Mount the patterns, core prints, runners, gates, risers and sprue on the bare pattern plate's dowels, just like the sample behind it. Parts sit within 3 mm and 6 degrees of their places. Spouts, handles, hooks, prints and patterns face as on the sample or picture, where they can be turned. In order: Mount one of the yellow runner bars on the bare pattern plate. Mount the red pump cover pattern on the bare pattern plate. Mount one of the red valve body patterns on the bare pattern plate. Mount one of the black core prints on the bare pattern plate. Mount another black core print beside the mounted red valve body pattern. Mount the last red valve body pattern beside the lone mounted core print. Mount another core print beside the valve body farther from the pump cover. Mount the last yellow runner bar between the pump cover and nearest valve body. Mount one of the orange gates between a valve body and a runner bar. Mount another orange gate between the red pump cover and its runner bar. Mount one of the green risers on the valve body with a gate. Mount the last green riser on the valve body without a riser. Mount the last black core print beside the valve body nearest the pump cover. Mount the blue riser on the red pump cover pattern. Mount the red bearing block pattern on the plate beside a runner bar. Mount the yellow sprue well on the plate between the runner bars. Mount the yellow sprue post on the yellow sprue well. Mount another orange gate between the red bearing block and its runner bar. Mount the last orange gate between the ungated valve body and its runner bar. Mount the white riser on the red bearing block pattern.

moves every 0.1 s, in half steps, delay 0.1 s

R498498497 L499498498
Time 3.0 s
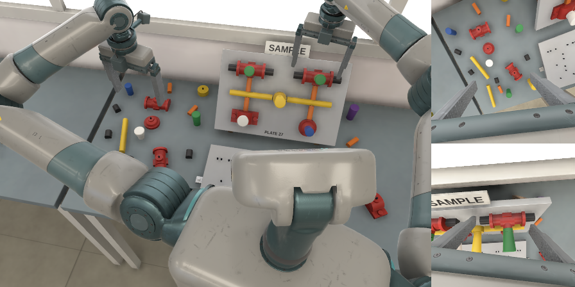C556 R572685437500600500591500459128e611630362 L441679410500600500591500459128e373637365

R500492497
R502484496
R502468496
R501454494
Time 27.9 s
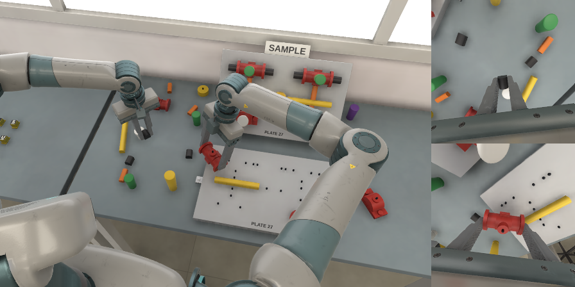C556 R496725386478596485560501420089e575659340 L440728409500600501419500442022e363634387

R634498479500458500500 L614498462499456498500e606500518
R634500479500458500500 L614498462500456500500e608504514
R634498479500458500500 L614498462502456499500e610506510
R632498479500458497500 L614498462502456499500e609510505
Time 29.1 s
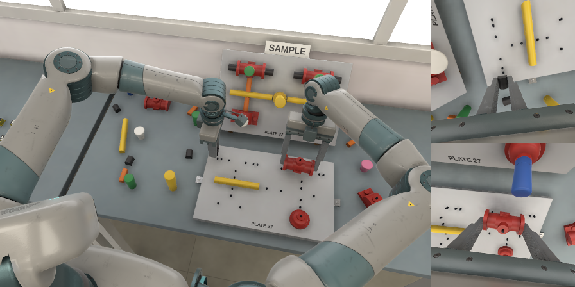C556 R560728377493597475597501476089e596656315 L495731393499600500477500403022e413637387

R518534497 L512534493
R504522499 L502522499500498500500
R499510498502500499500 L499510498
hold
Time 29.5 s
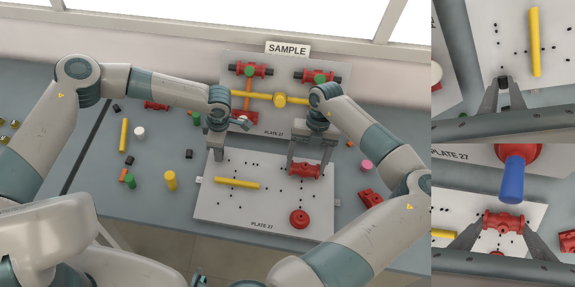C556 R562733377494596474598501479089e596658315 L496735393500600500479500402022e415641387

hold
hold
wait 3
R494496499 L494498499
R493496500
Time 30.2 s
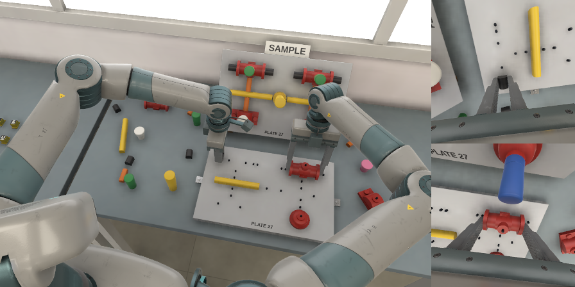C556 R562733377494597475598501479089e596658314 L496735392500600500479500402022e415641387

L494498499
hold
hold
hold
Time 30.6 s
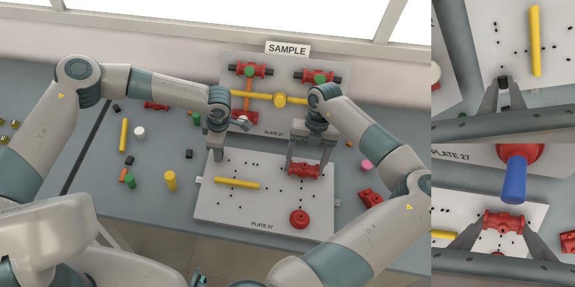C556 R562733377494597475598501479089e596658315 L496735393500600500479500402022e415641387

R499496498 L498498497
R499494498 L498498494
hold
R499496498 L499500496
R499502498 L499504498
R499508498 L499508498
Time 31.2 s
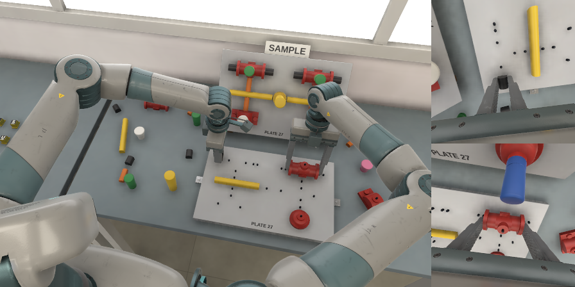C556 R562732377494597475598501479089e596658315 L496736392500600500479500402022e415641387

R498514497 L497514500
R496518498 L498516497
R496518498 L496520498
R499522498498500501500 L496520498e506510498
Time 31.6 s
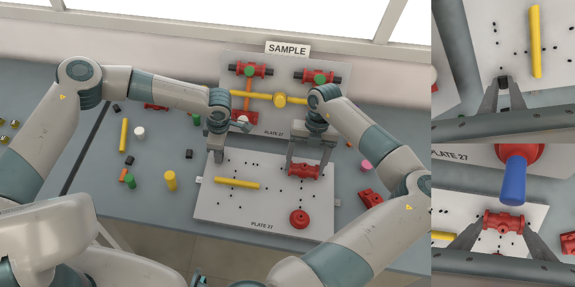C556 R562734377494597475598501479089e596659315 L496737392500600500479500402022e416643387

Re495508506 L497518500
hold
R498508497 L497510500
R498504497 L497504500
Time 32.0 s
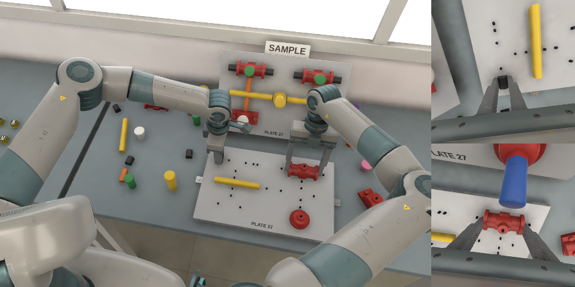C556 R562735377494597475598500479089e596659315 L496738392500600500479500402022e416642386

R498502497
hold
hold
R498502497501500502510 L497504500500500500510
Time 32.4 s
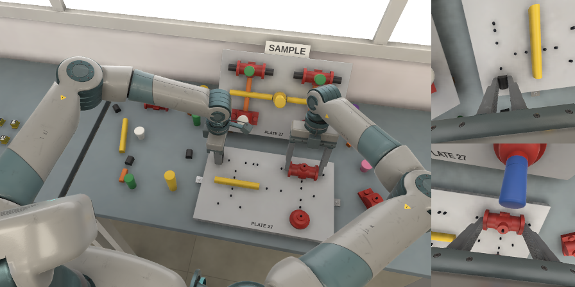C556 R562735377494597475598501479089e596659315 L496738392500600500479500402022e416642386

R498502497501500502506 L497504500500500500506
hold
L496500498
R496490498 L496494498
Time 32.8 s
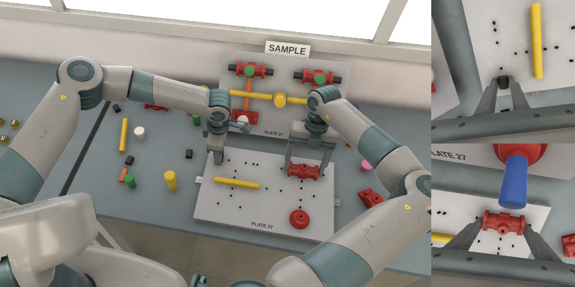C556 R562736377493597475598501479095e596659315 L496738392500600500479500402028e416642386

R497476500 L498484497
R497456500499500498500 L497468500
R499436498 L492450503
R493430498 L482442513
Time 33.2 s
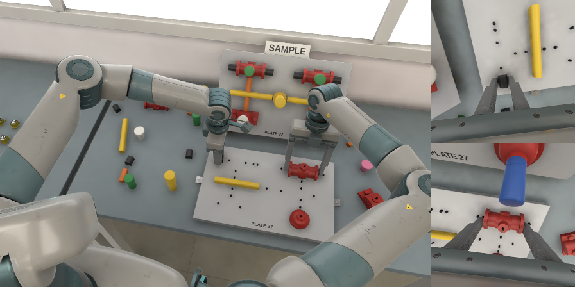C556 R562731377494597475598501479095e596657315 L496735392500600500479500402028e415640387

R486434501502500499500 L470440527
R463452508504498499500 L456450545500498500500
R435472514504496499500 L442468563
R407488523506496498500 L431482575e447494510
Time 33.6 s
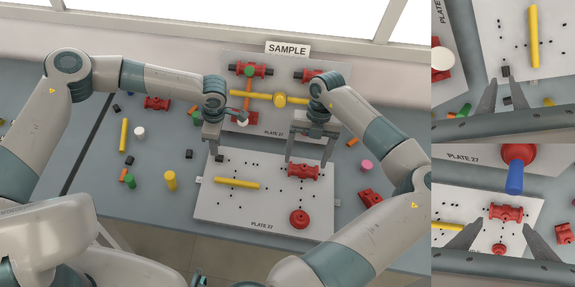C556 R559722378494597476598501479095e596653316 L491726397500600500480500402028e408635388

R383494528509494498500e460496560 L424492582
R370496530510494497460e454498565 L423496583500500500523
R364498529512494499460 L421498585
R363498531512494499460 L423498583
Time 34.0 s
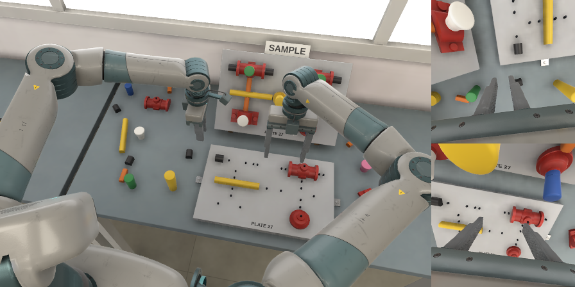C556 R540721383496598481598500483069e589653326 L479725412500600500480500402051e398635389

R361498532512494499482 L421498585
R362498533512494499500 L421498585503498500500
R361498532512494499500 L421498585e461512502
R361498532512494499500 L421498585e468512501
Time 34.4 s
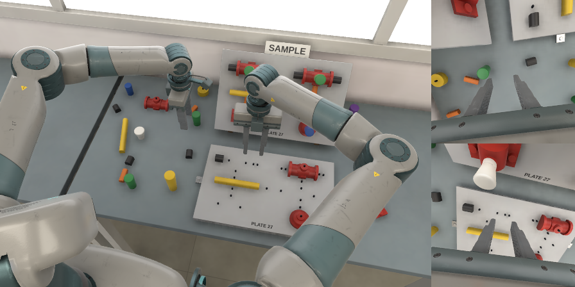C556 R517721388498599487599500486037e577654339 L466725426500600500480500402051e390637390

R361498532512492499500 L421498585e480514503
R361498532512492499500 L421498585e484518502
R363498531512494499500 L423498583500498500500e491520502
R370506530513494500500 L426498581e498522501
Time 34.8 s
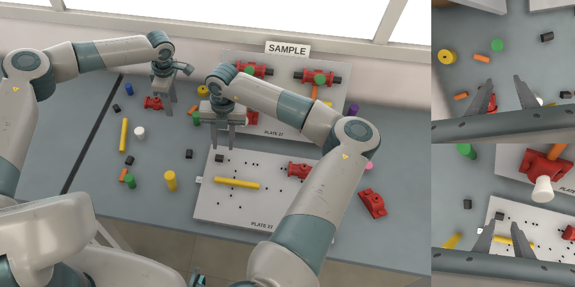C556 R493721394500600493600500490037e561654351 L453725441500600500481500402051e385639390

R379520529511494502500 L431496575e507522502
R401540522508494501500 L442500563e510522500
R429558516 L456508548
R459564508504498499500 L470518530
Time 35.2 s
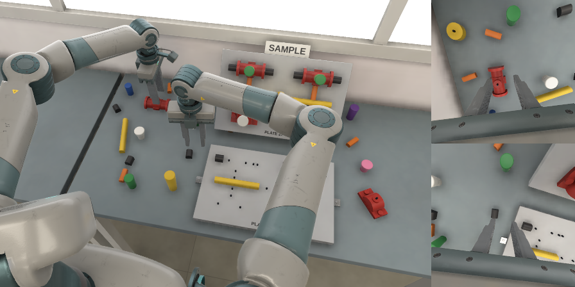C556 R474725399500600498600500494037e547657358 L441725453500600500481500402051e385642390

R482558503 L484520515
R494540499503500500500 L495516504
hold
R500506497 L500502497
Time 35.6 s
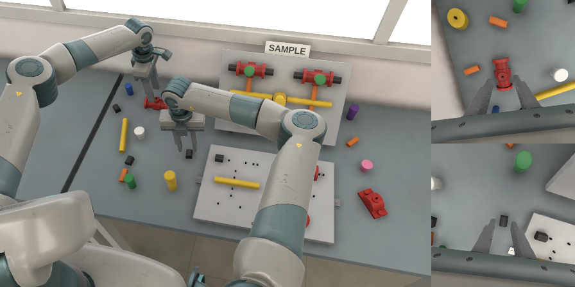C556 R470734400500600500600500494037e544662358 L438729457500600500481500402051e386644390

hold
hold
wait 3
R502498496 L502498496
R505500496 L504496495
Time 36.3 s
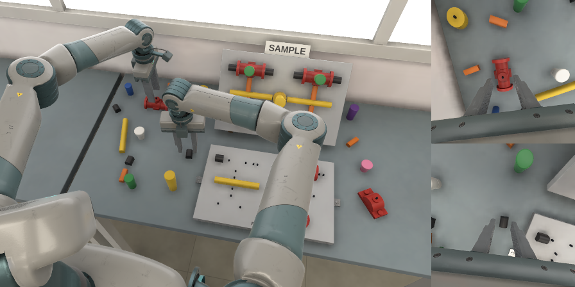C556 R470735400500600500600500494037e544662358 L438729457500600500481500402051e386645390

hold
hold
hold
hold
R500508497 L502514496
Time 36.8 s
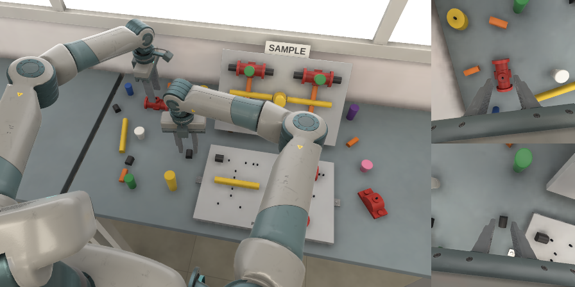C556 R471735400500600500600500494037e545662358 L439729456500600500481500402051e386644390

R500518500 L503530498
R500528500500502500500 L503546498
R501530502 L503550498
R500526500 L500544497
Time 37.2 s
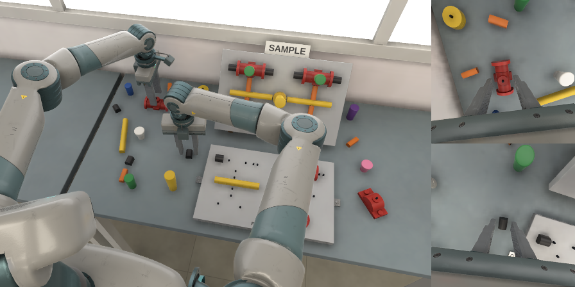C556 R471739400500600500600500493037e544665358 L439735457500600500481500402051e388649390

R500520497 L500534497
R499512496 L500518497
hold
hold
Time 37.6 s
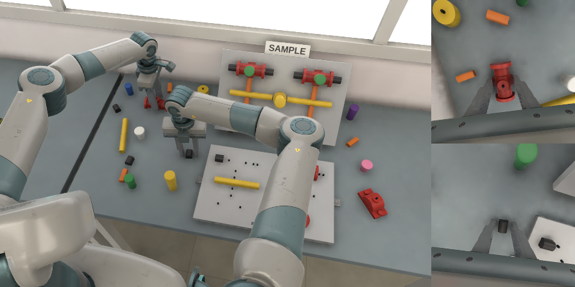C556 R471742400500600500600500493037e544666357 L439740457500600500481500402051e388652390

R502498499501500502463 L500498497500500500460
L500498497500500500460
L500496497500500500460
R499498498 L499496496500500500490
